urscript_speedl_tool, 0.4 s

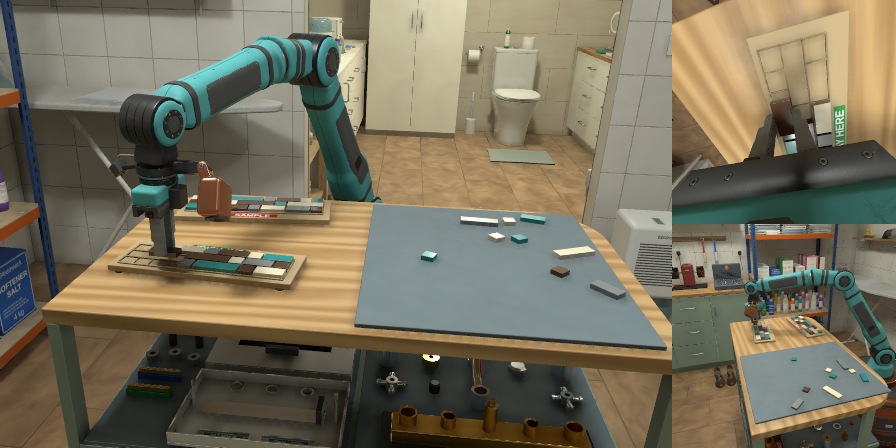R -297 441 995, 0 100 0, 19 0 98, 24. Camera 492, 1 37 93, 100 -2 0

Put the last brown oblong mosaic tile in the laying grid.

speedl(in_tool([0.004, 0.001, 0.005, 0.00, 0.00, 0.01]), a=5)
rq_move(255)
